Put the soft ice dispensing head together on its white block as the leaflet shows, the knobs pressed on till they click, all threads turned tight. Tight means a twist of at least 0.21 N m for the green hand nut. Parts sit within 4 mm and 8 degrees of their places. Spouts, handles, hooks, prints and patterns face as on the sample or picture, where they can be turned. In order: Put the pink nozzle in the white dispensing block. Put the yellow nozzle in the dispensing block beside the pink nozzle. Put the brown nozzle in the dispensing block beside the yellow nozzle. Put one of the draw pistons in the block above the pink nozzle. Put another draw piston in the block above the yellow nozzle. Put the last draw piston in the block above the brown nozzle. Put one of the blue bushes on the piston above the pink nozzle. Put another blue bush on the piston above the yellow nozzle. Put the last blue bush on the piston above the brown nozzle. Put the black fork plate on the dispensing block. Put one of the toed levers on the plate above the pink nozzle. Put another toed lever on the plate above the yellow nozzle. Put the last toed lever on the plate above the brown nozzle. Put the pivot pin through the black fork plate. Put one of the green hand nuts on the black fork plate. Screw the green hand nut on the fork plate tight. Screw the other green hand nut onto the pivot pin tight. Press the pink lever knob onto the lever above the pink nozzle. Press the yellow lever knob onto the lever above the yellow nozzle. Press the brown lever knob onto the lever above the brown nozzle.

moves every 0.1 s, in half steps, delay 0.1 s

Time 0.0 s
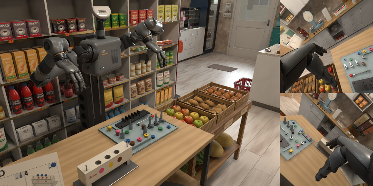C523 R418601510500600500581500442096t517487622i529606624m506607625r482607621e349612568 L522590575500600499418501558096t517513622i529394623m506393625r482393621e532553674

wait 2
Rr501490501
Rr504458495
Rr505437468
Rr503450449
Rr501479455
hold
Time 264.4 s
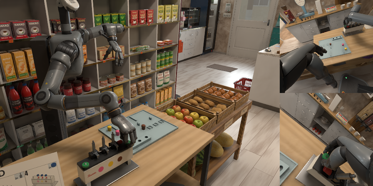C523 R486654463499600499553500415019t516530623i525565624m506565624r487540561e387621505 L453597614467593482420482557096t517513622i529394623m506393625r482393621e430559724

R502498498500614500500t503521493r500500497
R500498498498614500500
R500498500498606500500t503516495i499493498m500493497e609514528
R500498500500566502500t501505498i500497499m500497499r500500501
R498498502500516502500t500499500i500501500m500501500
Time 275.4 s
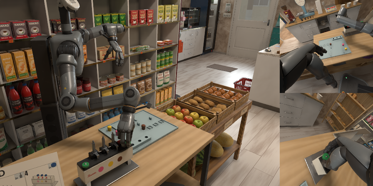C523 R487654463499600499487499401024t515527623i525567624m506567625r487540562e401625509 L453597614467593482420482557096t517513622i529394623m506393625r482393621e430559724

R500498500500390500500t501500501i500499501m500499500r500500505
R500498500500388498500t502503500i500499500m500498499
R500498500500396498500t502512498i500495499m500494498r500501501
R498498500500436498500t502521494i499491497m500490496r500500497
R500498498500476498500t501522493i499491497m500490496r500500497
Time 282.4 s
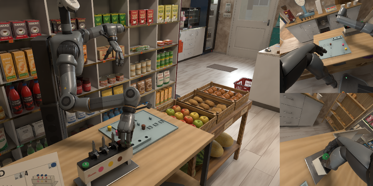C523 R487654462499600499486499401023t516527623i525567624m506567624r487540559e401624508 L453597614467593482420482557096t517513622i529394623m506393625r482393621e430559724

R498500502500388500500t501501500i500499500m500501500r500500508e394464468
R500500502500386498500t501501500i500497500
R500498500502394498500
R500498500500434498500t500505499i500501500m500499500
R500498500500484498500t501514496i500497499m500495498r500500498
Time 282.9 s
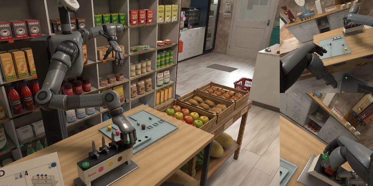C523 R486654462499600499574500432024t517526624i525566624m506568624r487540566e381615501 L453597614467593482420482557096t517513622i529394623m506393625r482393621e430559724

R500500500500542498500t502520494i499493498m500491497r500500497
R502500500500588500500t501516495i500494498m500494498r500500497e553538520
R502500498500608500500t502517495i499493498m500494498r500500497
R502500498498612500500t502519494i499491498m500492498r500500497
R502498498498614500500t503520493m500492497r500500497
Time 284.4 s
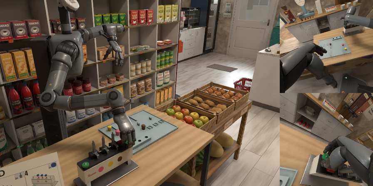C523 R486654463499600499563500422025t517526624i525566625m506569625r487540566e382615501 L453597614467593482420482557096t517513622i529394623m506393625r482393621e430559724

R500498500500484498500t502520494i499492497m500490496r500500497
R500500500502542498500t502525492i499489497m500488496
R502500498500586500500r500500497
R502500498500608500500r500500497
R502500498500612500500t504522492i499490497r500500497
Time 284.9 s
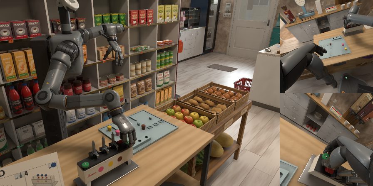C523 R487654463500600499534499406019t516530623i525565624m506566624r487540562e390621505 L453597614467593482420482557096t517513622i529394623m506393625r482393621e430559724

R500500498498614500500r500500497e611530528
R500500500498606502500t503517495i499493498m500493497
R500500500500566502500t500506498i500497499m500498499r500500501
R500500500500516502500t499499500i500501500m500501500
R498500500500458500500t500498500i500501500m500501500
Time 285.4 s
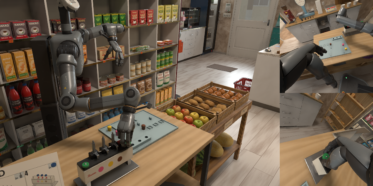C523 R487654463499600498465498406020t515529623i525566624m506567624r487540560e410626510 L454597614467593482420482557096t517513622i529394623m506393625r482393621e430559724

R496500499500414500500t500498500i500502500m500501500e408482469
R496498499500392500500t500498500i500502500m500502500
R498498500502388500500t501500500i500499500m500501500r500500506
R500498500502388500500t502505499i500499500m500498500r500500505e408452471
R502498500500394498500t502514497i500495499m500494498r500501502
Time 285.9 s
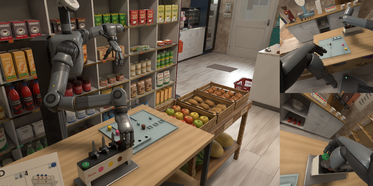C523 R486654463499600499546500411025t516526623i525567624m506569624r487540565e386618503 L453597614467593482420482557096t517513622i529394623m506393625r482393621e430559724

R500496500500432498500t502522494i499491498m500490497r500500497
Rt502522493i499491498m500491497r500500497
R502498498500496498500t501521493i499490498m500490497r500500497
Ri499490497m500490496r500500497
Rt501522492
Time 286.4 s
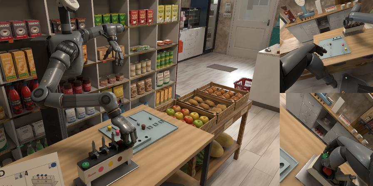C523 R486654463499600499577500436019t517530623i525565624m506566624r487541562e380613501 L453597614467593482420482557096t517513622i529394623m506393625r482393621e430559724

R502498498500508500500i499491497r500500497
R502498498500546500500
R501498496500588500500
R501500496498610500500t503522492r500501498
R500500498498614500500e597538524
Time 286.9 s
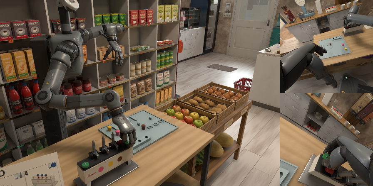C523 R487654463500600500544500410019t516530623i525565624m506566624r487541559e390621505 L453597614467593482420482557096t517513622i529394623m506393625r482393621e430559724

R500498498498614500500
R498498498500606502500t502516495i499493498m500492497r500501499
R498498500500566502500t500506498i500498499m500497499r500500501
R498498500500516502500t500499500i500501500m500501500
R496498499500458500500t500499500i500501500m500501500r500499501e455490482
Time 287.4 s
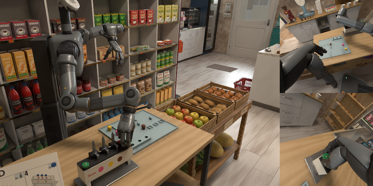C523 R487654463499600499465498406020t516530623i525566624m506567624r487542557e410626510 L454597614467593482420482557096t517513622i529394623m506393625r482393621e430559724

R494498499500414500500t500499500i500502500m500502500
R498498502500392500500t500499500i500502500m500502500
R500500502500386500500i500499500m500498500r500499509e394462468
R500500500500386500500i500497500m500496500
R500498500500394498500
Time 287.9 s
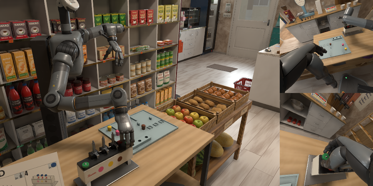C523 R486654463499600499546499411024t517527623i525567624m506568624r487540563e385618502 L453597614467593482420482557096t517513622i529394623m506393625r482393621e430559724

R500498500500434498500t500504499i500501500m500500499
R500498500500484498500t501513497i500497499m500497499r500501498
R502500500500542498500t502521494i499492498m500493497r500500497
R502500500500586498500t502522493i499490497m500491497r500500497e551538520
R504498501500608500500t502522493i499490497m500491497r500500497
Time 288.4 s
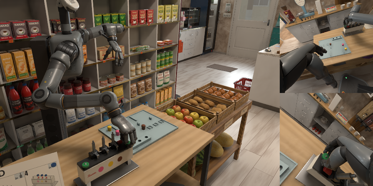C523 R486654463500600499560500420019t517530623i525566624m506565623r487540564e385618503 L453597614467593482420482557096t517513622i529394623m506393625r482393621e430559724

R504498499500612500500r500500497
R502500498498612500500r500500497
R502498500498606502500t503516495i499493498m500493497
R502498500500566502500t501506499i500498500m500498500r500500501
R500498500500516500500t500499500i500501500m500501500r500500502e516496501
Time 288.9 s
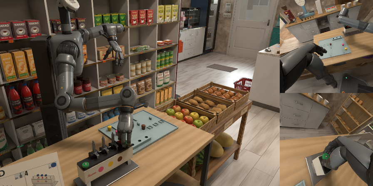C523 R487654463499600499468499405019t516530623i525566624m506566624r487540560e410626510 L453597614467593482420482557096t517513622i529394623m506393625r482393621e430559724

R498498500500458500500i500501500m500501500
R498500500500414500500t501498500i500502500m500501500
R498500502500394500500m500501500e392472466
R498500502500388500500t501500500i500499500r500500504
R500498500500388500500i500496500
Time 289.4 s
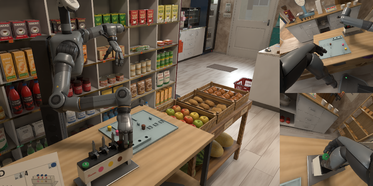C523 R486654463499600499527499404025t516527623i525568624m506568624r487540563e390620504 L453597614467593482420482557096t517513622i529394623m506393625r482393621e430559724

R500498500500396498500
R500498500500434498500t500504499i500500499m500499500e459462482
R500498500500484498500t501513497i500497499m500495499r500500498
R500500500500542498500t502521494i499492498m500491497r500500497
R502500498500586498500t501515496i500494499m500494498r500500497
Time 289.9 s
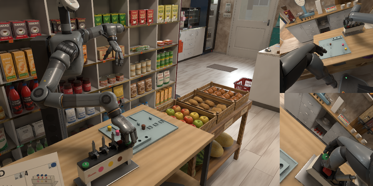C523 R486654463500600499567499426020t517530623i525566624m506566624r487540564e382615501 L453597614467593482420482557096t517513622i529394623m506393625r482393621e430559724

R502500498500608500500t501516495i499493498m500493497r500500497
R502500498500612500500t502518494i499492498m500492497r500500497e597538524
R502500498500614500500t503520493i499491497r500500497
R500498498500608502500t502515495i499493498m500493497
R500498500500568502500t501505499i500498500m500498500r500500501
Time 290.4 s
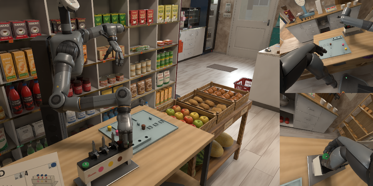C523 R487654463500600499474499403019t516530623i525565624m506566624r487540560e407625509 L453597614467593482420482557096t517513622i529394623m506393625r482393621e430559724

R500500502498516502500t500499500i500501500m500501500r500500502
R498498502498458500500i500501500m500501500e453490481
R496500499500414500500t500498500i500502500m500501500
R498500500502392500500t500499500m500501500
R498500500502388500500t500499500i500498500r500500505
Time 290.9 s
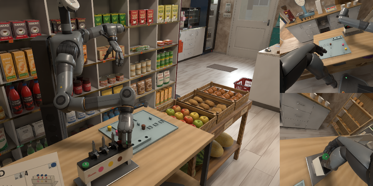C523 R487654463499600499506499400024t516527623i525568624m506568624r487540562e395622505 L453597614467593482420482557096t517513622i529394623m506393625r482393621e430559724

R500498500500386500500t501503500i500499500m500499500e406452471
R500498500500394498500t501512498i500495499m500495499r500500501
R500498500500434498500t502521494i499492498m500491497r500500497
Rt502522493i499491498m500490497
R501498496500496498500i499490497m500489496r500500497
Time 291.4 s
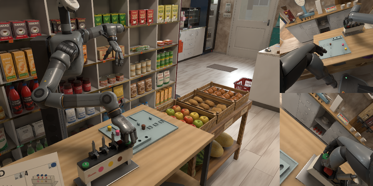C523 R486654463499600499577500436019t518530623i525565624m506567624r487540564e380613500 L453597614467593482420482557096t517513622i529394623m506393625r482393621e430559724

Rt501521493r500500497
hold
Rr500500497
R502498498500508500500
R502498498500546500500
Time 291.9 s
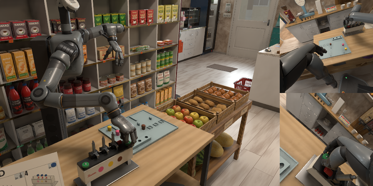C523 R486654463500600499577500436019t518530623i525565624m506566624r487540559e380613500 L453597614467593482420482557096t517513622i529394623m506393625r482393621e430559724

R500500498500588500500r500501498
R500500498498610500500e579544523
R500498498498612500500
R500498498500612500500r500501499
R498498498500604500500t502517495i500494499m500492498
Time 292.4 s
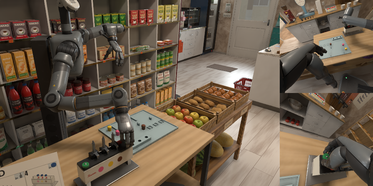C523 R487654463500600499503499400019t517530623i525565624m506566624r487541557e402624507 L453597614467593482420482557096t517513622i529394623m506393625r482393621e430559724

R496498499500564502500t500506498i500498499m500497499
R496496501500514502500t500499500i500501500m500501500r500499501
R496498501500458502500i500501500e453488479
R496498501500412500500t500498500i500501500m500501500
R498498502500390500500i500502500m500502500
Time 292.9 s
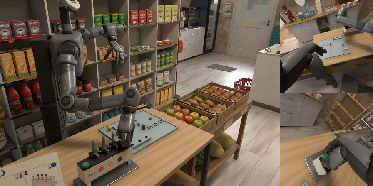C523 R487654462499600499485498401023t517528624i525566624m506568624r487541557e401623507 L454597614467593482420482557096t517513622i529394623m506393625r482393621e430559724

R498498502500386500500m500498500r500499509e392460470
R500500502502386498500t500505499i500499500
R502498502502392498500t501514497i500494499m500494498r500500505
R502496500500432498500t502522494i499490498m500491497r500501498
R500496500498482498500t502522492i499490497m500491496r500500497
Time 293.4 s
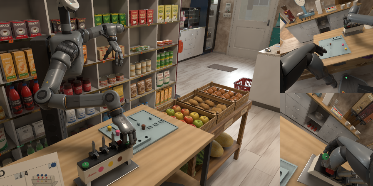C523 R486654463499600499575501434020t518529623i525566624m506565624r487541564e381613500 L453597614467593482420482557096t517513622i529394623m506393625r482393621e430559724

R502498500498540498500t501522492m500491496r500500497
R502498500500584498500i499490497r500500497e550538517
R502496498500606498500
R502498498498612500500r500500497
R502498498498612500500
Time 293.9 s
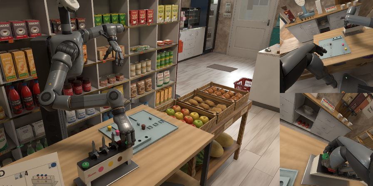C523 R487654463500600500524500403019t516530623i525565624m506565624r487541560e395622505 L453597614467593482420482557096t517513622i529394623m506393625r482393621e430559724

R502496500498604500500t502517495i499493498m500493497e608520530
R500496500500566502500t501506499i500498500m500497500r500500501
R498496500500516502500t500499500i500501500m500500499
R496496499500456500500t501499500i500501500m500501500
R498498502500412500500t501499500i500502500m500501500
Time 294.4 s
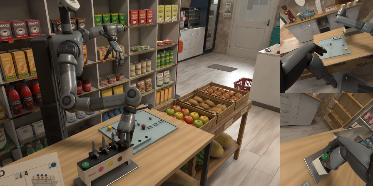C523 R487654463499600499469498405022t516528623i525567624m506567624r487541560e406625508 L454597614467593482420482557096t517513622i529394623m506393625r482393621e430559724

R498498502500392500500t500499500m500501500e392468466
R498498500500388500500m500501500r500500507
R500500500502386500500t501508498i500497499m500497499r500500506
R502500502502394498500t502517496i499492499m500493498r500500502e427448475
R500498500501434496500t502524493i499489498m500490497r500500497
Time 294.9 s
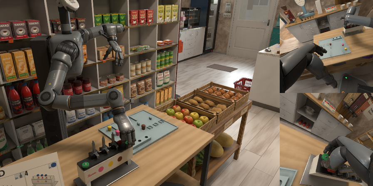C523 R486654463498600499563500422022t517528623i525567624m506566624r487540565e382614500 L453597614467593482420482557096t517513622i529394623m506393625r482393621e430559724

R500496498499484496500
R502498498500542500500t501522493i499490497m500490497r500500497
R502500498500586500500r500500497
R502500498500606500500m500490496
R502500498498612500500r500501497e595540524
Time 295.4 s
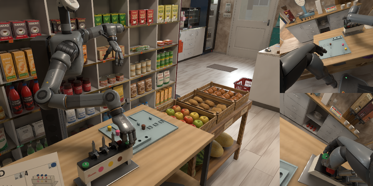C523 R487654463499600499534500406019t517530623i525565624m506566624r487540560e390620504 L453597614467593482420482557096t517513622i529394623m506393625r482393621e430559724

R500500498498614500500
R500498498498606500500t502516495i499493498m500492497
R500498500500566502500t501506498i500498499m500497499r500499501
R498498500500514502500t500499500i500501500m500501500
R496498499500458500500t500499500i500501500m500501500e453490481
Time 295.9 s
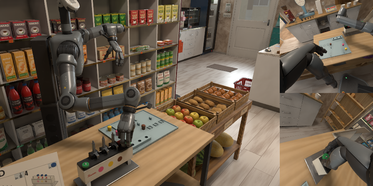C523 R487654463499600499465498406021t517529623i525566624m506567624r487541558e410625509 L454597614467593482420482557096t517513622i529394623m506393625r482393621e430559724

R498498502500414500500t500499500i500502500m500502500
R498500502500392500500t500499500i500503500m500502500
R498500500502386500500i500498500m500498500r500500508e394458470
R500498500502386500500t500505499i500498500m500498500r500500507
R502498502500394498500t501514497i500494499m500494498r500501503
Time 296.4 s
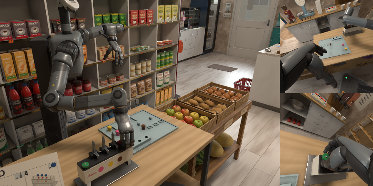C523 R486654462498600499546500411024t517526624i525567624m506567624r487540563e385616501 L453597614467593482420482557096t517513622i529394623m506393625r482393621e430559724

R500498502501432496500t502522493i499491497m500491496r500500497
Rt502522492i499491497m500491496r500500497
R502496498t501522493i499490497m500490497r500500497
Rt501521493r500500497
R502496498498502500500t502526491i499488497m500488496
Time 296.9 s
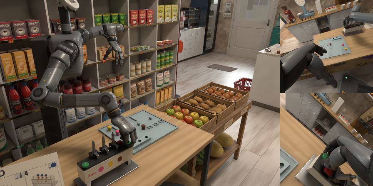C523 R486654463499600499577500436019t517530623i525565624m506565624r487540561e380612500 L453597614467593482420482557096t517513622i529394623m506393625r482393621e430559724

R502498498498522500500t504539481i499482493m500482491r500500497
R502498498500544498500t505541479i498480492m500481490r500501498e521520508
R502498498500554498500t506542478i498479492m500479490r500501498
R502498498500556500500
R500498498500556500500r500501499
